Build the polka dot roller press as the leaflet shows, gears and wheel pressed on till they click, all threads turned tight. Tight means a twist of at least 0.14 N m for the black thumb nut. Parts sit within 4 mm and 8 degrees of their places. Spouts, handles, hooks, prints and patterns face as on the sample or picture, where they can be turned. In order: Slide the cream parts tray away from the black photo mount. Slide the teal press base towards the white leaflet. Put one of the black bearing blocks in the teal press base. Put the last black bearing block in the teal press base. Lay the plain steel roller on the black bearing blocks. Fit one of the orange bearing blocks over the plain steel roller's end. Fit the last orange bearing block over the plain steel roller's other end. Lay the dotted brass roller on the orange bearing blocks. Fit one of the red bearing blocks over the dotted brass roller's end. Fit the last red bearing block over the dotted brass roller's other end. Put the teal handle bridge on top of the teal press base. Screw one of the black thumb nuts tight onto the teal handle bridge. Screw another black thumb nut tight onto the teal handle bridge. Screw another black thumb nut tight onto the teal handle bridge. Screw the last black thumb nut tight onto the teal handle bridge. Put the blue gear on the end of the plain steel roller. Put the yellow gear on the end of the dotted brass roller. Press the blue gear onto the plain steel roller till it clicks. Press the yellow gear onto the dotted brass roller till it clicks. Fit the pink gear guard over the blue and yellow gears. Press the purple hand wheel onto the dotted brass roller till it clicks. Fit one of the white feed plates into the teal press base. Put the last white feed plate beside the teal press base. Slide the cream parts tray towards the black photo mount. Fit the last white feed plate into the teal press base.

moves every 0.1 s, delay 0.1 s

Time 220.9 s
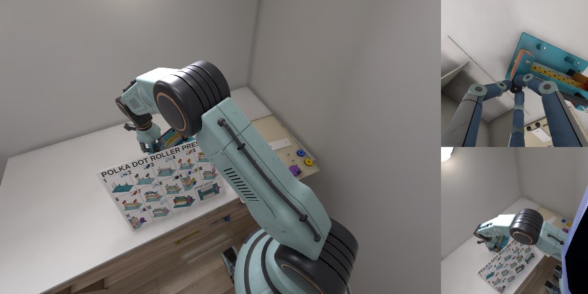C554 R431654357501600499589500546015t500487645i516495644m497516644e490549310 E474554

R501498501501558500500t501517490i469509486m509468485
R501498501501558499500t501517490i468511486m506466485
R501498501501555499500t501518490i468514487
R502498498500534500500i478502488m510477487
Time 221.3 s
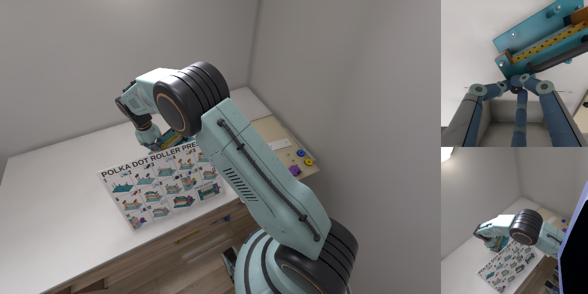C554 R430654357500600500593500464012t500487645i507490639m502518642e490549309 E474554

R503498498500513500500t500517491i484504492
Rm503479492
hold
R503498499t500517491i485504493m502482494
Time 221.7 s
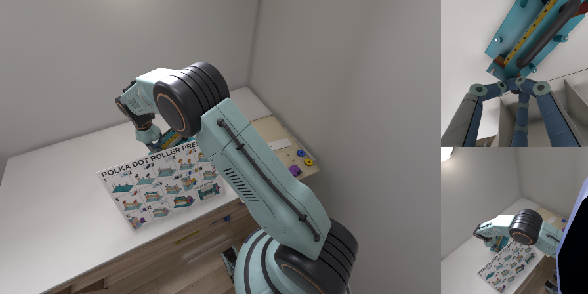C554 R430654357500600500589500454013t500487645i508489639m508515638e490549310 E474554

Rt500511494i490507497m497485497
Rt500499499i501514503m486492504
Rt500492501i511519507m476497508
Rt500491502i514522508m472499509
Rt500492501i515524508m471499508
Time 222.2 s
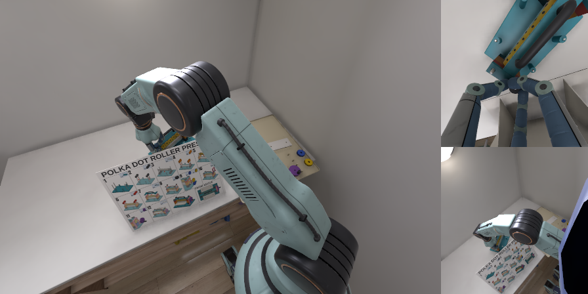C554 R430653358500600500589500454018t500480646i515498643m496515642e489549310 E474554

Rt500497501i511519505m475499506
Ri502507501m493498501
R500500500500496500500t500501500i497499500m502498500
R500498500500476500500m505498499
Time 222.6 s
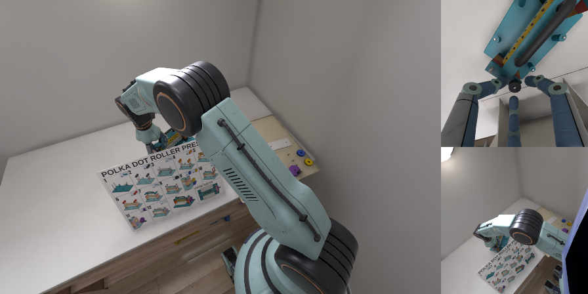C554 R430654357500600500590500456035t500477647i523515647m476512647e490549310 E474554

R500496500500454500500i497497499m504499499
R501496500500445500500
R501497499499443500500
R500499500499443500500
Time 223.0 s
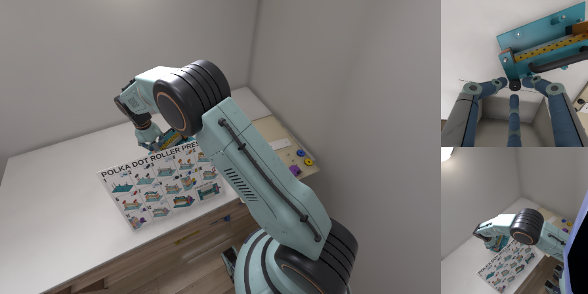C554 R430652357501600500595499530030t500477647i520512646m480511647e490548309 E474554

R500500500500443500500
R501500500500442501500
R501500500499442500500
R500501501499444500500
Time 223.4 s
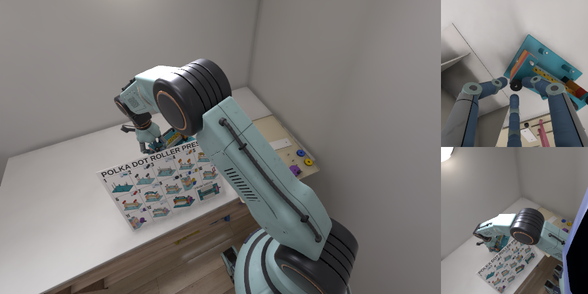C554 R431652357500600500539500592030t500477647i520512646m480511646e490548309 E474554

R499502501500443500500
R500503500500442500500
R500504500499447500500
R500503500499467500500
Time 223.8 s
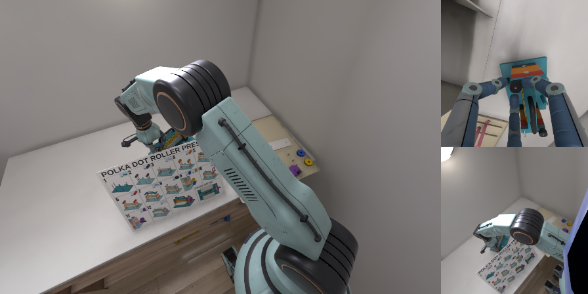C554 R430654357500600500457500590030t500477647i520512646m480511646e490548310 E474554

R500501500500488500500
R500500500
hold
hold
R500500501t500505500i496498500m504498500
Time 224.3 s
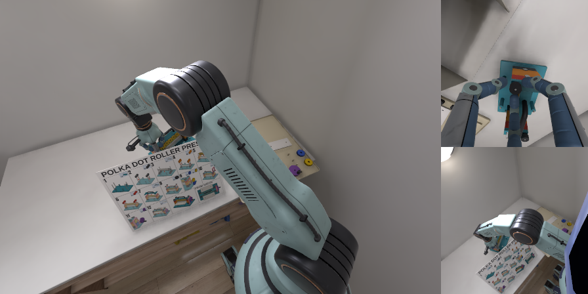C554 R431654357500600500447500585030t500477647i520512646m480511646e490549310 E474554

R500499501
R500499501500500501500t500505500i496497500m504498500
R500500501500504501500t500505500i496497500m504498500
R500500500500524500500t500505500i496497500m504498500
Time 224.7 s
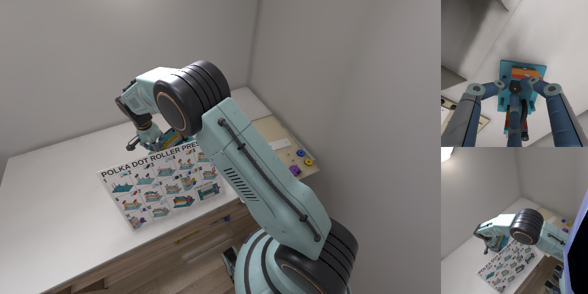C554 R430654358499600500449499586020t500483647i516509647m484509647e490548310 E474554

R500500499500546500500t500500499i500500499m504497500
R500500499500555500500t500509495i488495494m510493494
R500500500500556500500t500518490i477490486m519488487
R500500500500557500500t500524486i468487479m526482479
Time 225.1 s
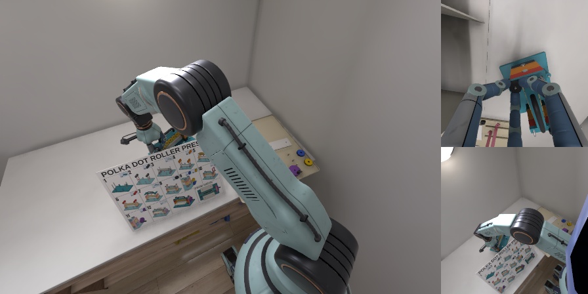C554 R431654357500600500512500599016t500485646i517505646m488510646e490548310 E474554

R500500500500558500500t500522487i468492480m523479480
R499499500501558500500i466497481m519475482
R499498502501558499500i465502481m514472483
R499498503501558500500t501519489i464506482m513470483
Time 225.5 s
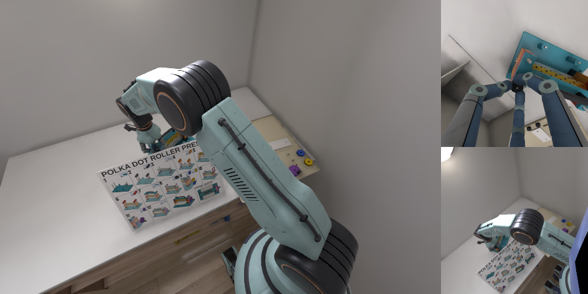C554 R430654357500600500583500555015t500488645i517494644m496516644e489549310 E474554

R501498502501558500500t501519489i467510485m512467482
R502498502501558500500t501519489i474516491m509464482
R502498503500554500500t501519489i476521493m505462483
R503498505500534499500i479506489m506476488
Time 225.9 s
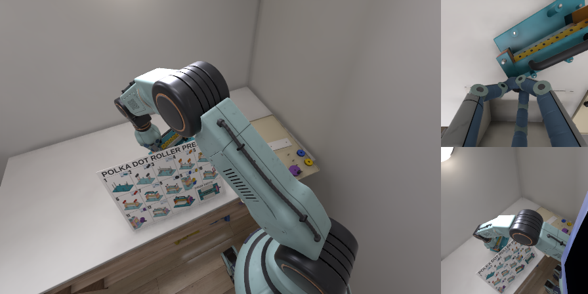C554 R429654356500600500596500473014t500490644i510487639m507518639e490549310 E474554

R505498505500513499500i479506490m502476492
hold
Rt500516490
R506498506501500500500i480505491m500479494
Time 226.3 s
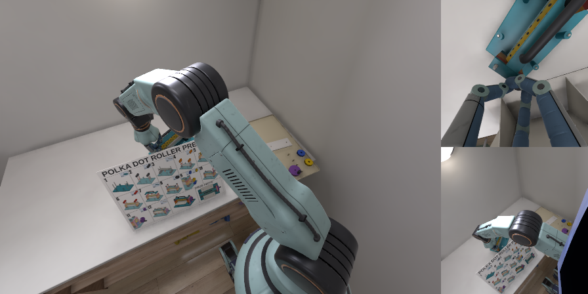C554 R429654356500600499589500454015t500491644i510486638m512517636e489549310 E474554

Rt500509494i486508495m495482498
Rt500497500i498515503m483489506
Rt500488502i509521507m473496509
Rt500488502i510522508m470497510
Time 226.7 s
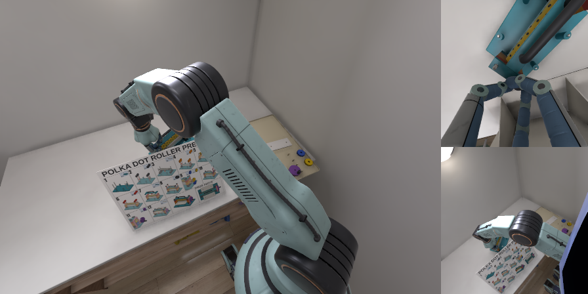C554 R430653357500600501589500455015t500485645i512490639m504516639e490549310 E474554

Rt500491501i511522508m471498508
Ri509515505m477499506
Rt500499501i502507502m491498502
R501500500500496500500i498501500m502498500
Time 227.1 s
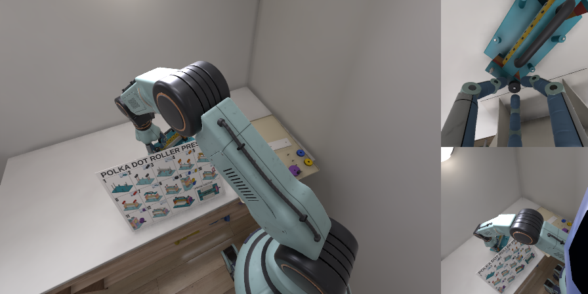C554 R430654357500600500589500454035t500476646i522512647m475513648e490549310 E474554

R501498500500477500500t500501500m506498499
R500496500500457500500
R500496500500448500500
R500497501499447500500
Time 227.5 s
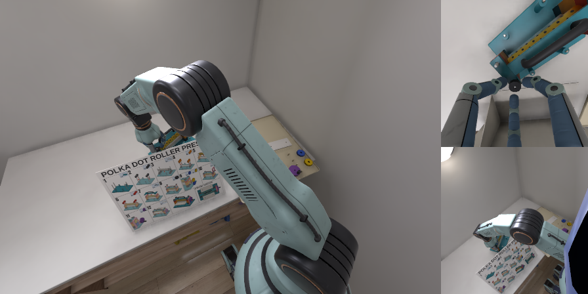C554 R430653357500600501600500497030t500477647i520512647m480511647e490548309 E474554

R501499501499447500500
R501500500500447500500
R500499500500447500500
R500500500499447500500
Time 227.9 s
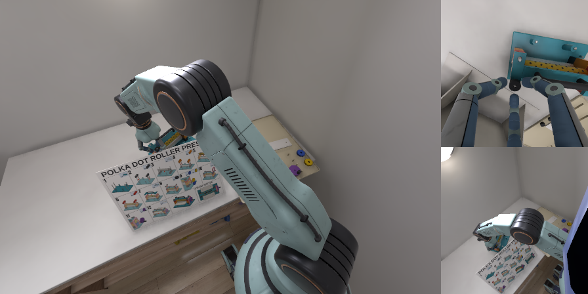C554 R430652357500600501571499570030t500477647i520512647m480511647e490548309 E474554

R500501501499447500500
R500502501500446501500
R500503501500447501500
R500504500500451500500
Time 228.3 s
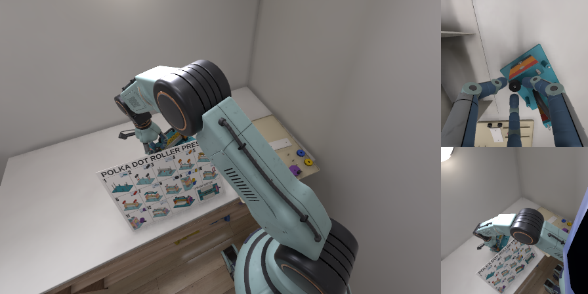C554 R430653358499600500498500600030t500477647i520512647m480511647e490548310 E474554

R500503500500469500500
hold
hold
R500500500500500500500
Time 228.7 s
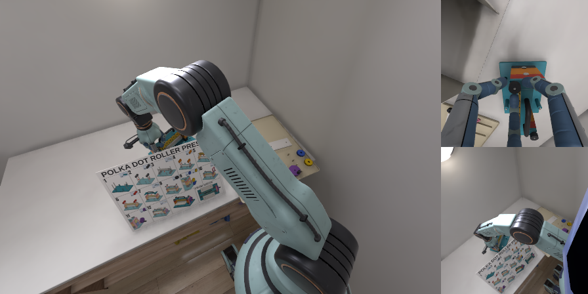C554 R430654358499600500461499592030t500477647i520512647m480511647e490548310 E474554

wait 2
Rt500505500i495496500m505497500
R501500500499500499500
Rt500505500i495497500m505497500
Rt500505500i494497499m506497499
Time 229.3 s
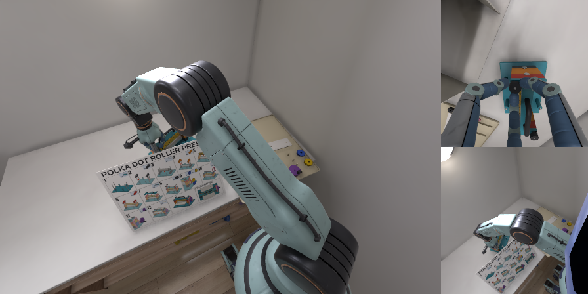C554 R431654358500600500461501592020t500482647i516509648m484509647e490549310 E474554

R500500500t500505500i499499499m506497499
Rt500504498i493496497m506497497
Rt500512493i482490489m517491490
R500500500500503500500t500516491i476486485m522488486
R500500500500514500500
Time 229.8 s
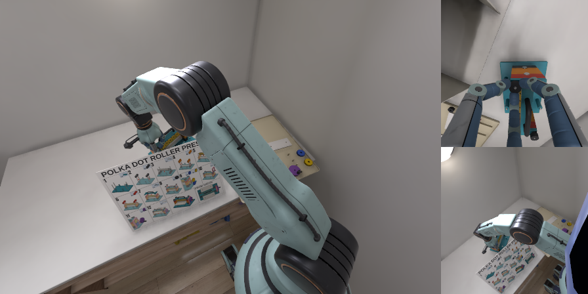C554 R431654358500600499462501592016t500485646i515508647m487507647e490549310 E474554

R500499500501526500500i477487486
R500499499501531500500i476489486m519489487
R499500499500532500500t500517490i472489483m520486485
R499500500500533500500t500519489i469490480m522482482
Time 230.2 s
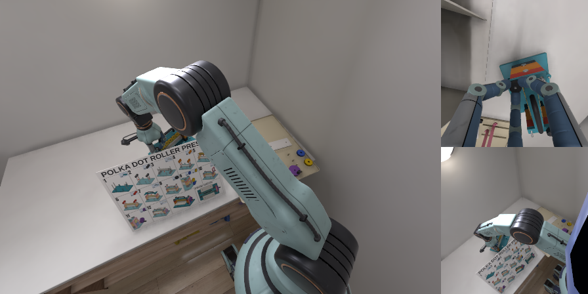C554 R431654357500600500505500600015t500485646i517504647m490511646e490549310 E474554

R499499500500533500500t500520488i467491479m522479481
R499499500500533500500t500521488i465493479m521477481
R499499500500533500500i464496479m519474481
R499499500500533500500i464499480m517472481
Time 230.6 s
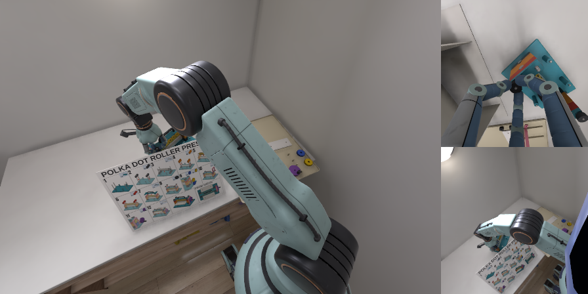C554 R431654357500600499546501589015t500486645i518498645m494514645e490549310 E474554

R499498501501530500500t501519489i462502480m515469481
R499498502501519500500t501519489i461505480m513467481
Rt501519488i461506479m512465480
R499498502500502500500t502519488i460508479m511464480
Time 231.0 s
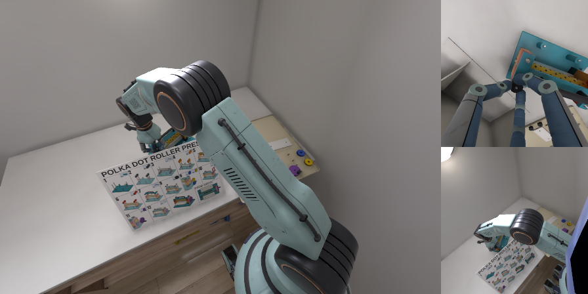C554 R431654357500600499573500568015t500487645i518497645m497515644e490549310 E474554

Rt502519488m510463479
Rt502519488i460509479
Rt502515492i467500483m514473483
Rt501505498i491499497m504490497
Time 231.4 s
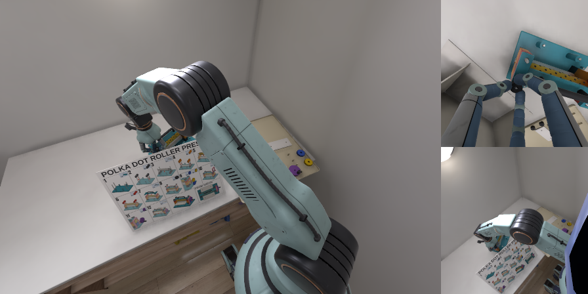C554 R431654357500600499574501567016t500487645i519497645m496515644e490549310 E474554

Rt500499500i501500500m500501500
Rt500497500i502502500m497502500
R499499502t500496500i503504500m495502500
Rt500494500i502509500m489499501
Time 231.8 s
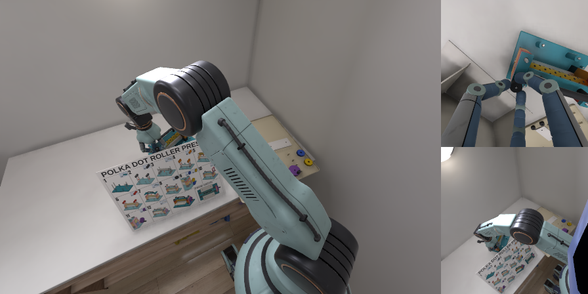C554 R430654357500600499574501567023t500482646i522499646m492517645e490549310 E474554

Rt500493501i499510501m488496502
Rt500497501i498509501m491495501
hold
R500497500i499503500m498498500
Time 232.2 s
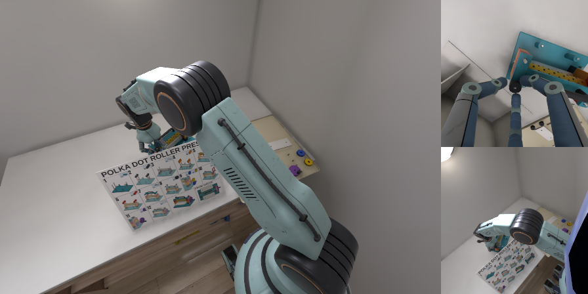C554 R430654357500600499574500567028t500478647i520509646m482512646e490549310 E474554

R500493501
R502486503
R505480506i500501500
R513477512
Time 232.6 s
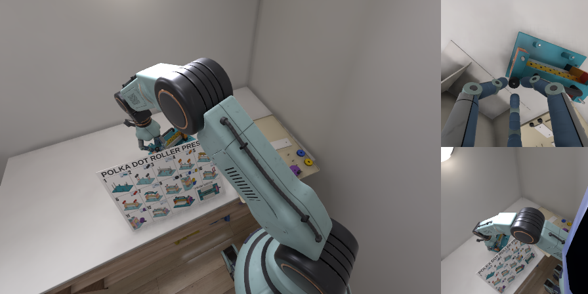C554 R432647359500600499574500567028t500478647i519511646m481511646e492546310 E474554

R523477518
R536481522499501501500
R547487522
R555495518
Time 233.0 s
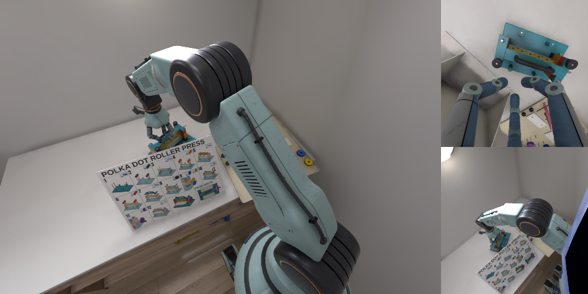C554 R446640367499600499575502566028t500478647i519511646m481511646e501539311 E474554

R557503513499500501500
R558508508
R558512504499501500500
R558516501
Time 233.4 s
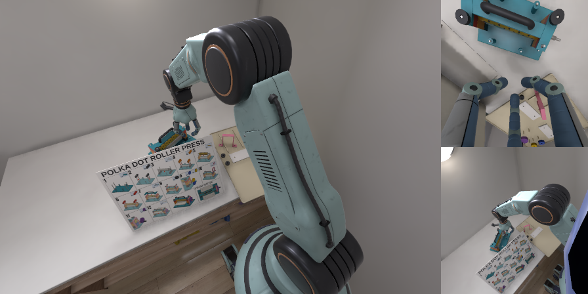C554 R475644372497600497575504566028t500478647i519511646m481511646e513532313 E474554

R556519498500500500500
R553524493500500501500
R547527489499501500500
R537528486
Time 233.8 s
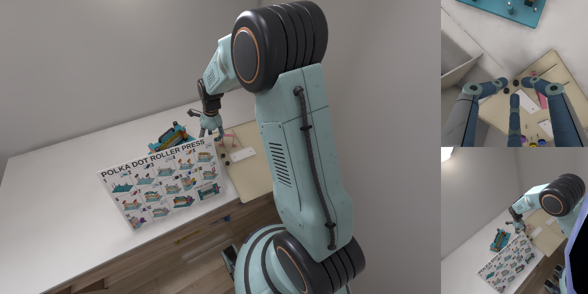C554 R497655368496600497576505565028t500478647i519511646m481511646e522530314 E474554

R526526486500500500500
R515520489500500500500
R507512493
hold
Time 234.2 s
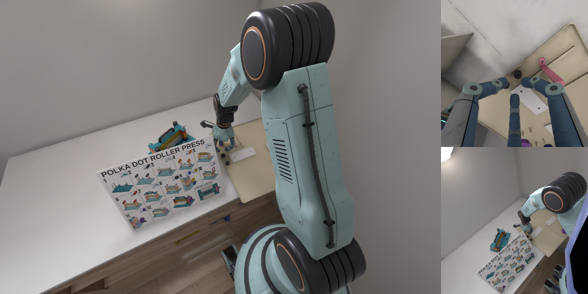C554 R503662364496600496576505565028t500478647i519511646m481511646e524531316 E474554

R500501499
hold
R500500500
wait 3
R499506500t500496500i503502500m496501500
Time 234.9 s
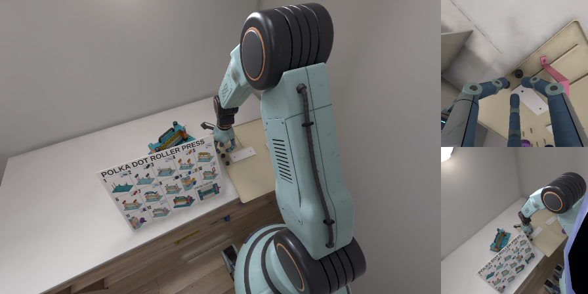C554 R503662364496600496576505565028t500478647i519511646m481511646e524531316 E474554

R498513500
R498522500
R499528500
R500528500
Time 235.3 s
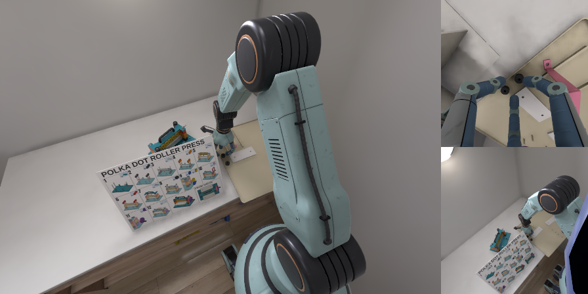C554 R503671364496600496576505565035t500474647i522513646m478512646e522536321 E474554

R500522500
R500513500
R500506500
hold
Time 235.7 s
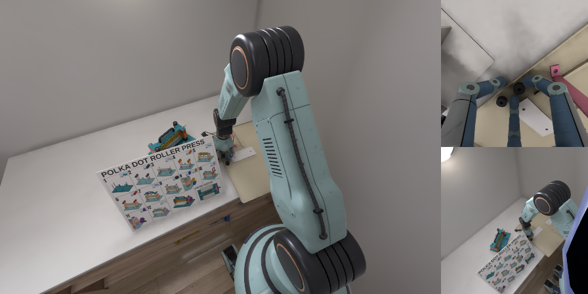C554 R503678364496600496576505565035t500474647i522513646m478512646e521541325 E474554

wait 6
Ri497498501m503499501
hold
Ri496498500m503499500
Ri496498499m504498499
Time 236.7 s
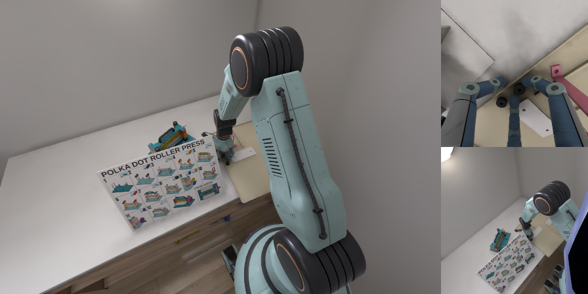C554 R503678364496600496576505565032t500474647i520511647m480512647e521541325 E474554

hold
hold
Ri497499500m503498500
Ri496498499
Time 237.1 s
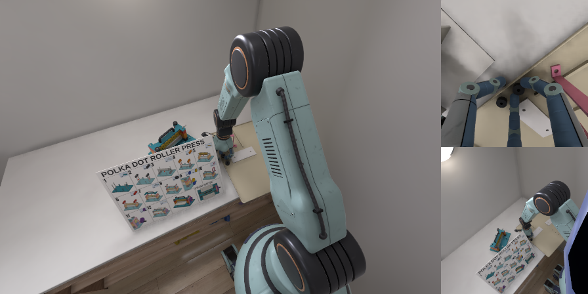C554 R503678364496600496576505565029t500474647i518510647m482510647e521541325 E474554

Ri495498499m503499500
Ri494498498m505499500
Ri494499498m506500499
Rm507500498
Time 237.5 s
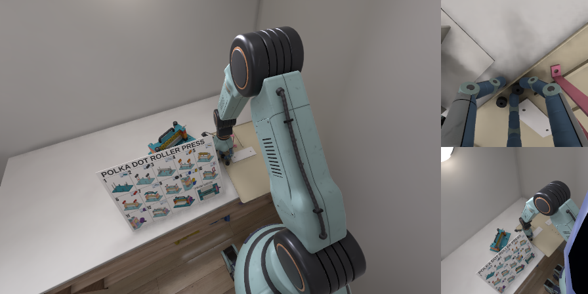C554 R503678364496600496576505565027t500474647i517509647m482509648e521541325 E474554

hold
R500500500
R500498500
R500495500
